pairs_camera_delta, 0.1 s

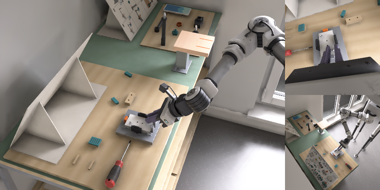R 28 86 1246, -68 31 67, 36 -65 67, 14. Base. Camera 1841, 0 -72 -70

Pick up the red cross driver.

position x=-1 y=-1 z=-2 grip=+9 | base forward=+0 left=+0 turn_left=+0.0
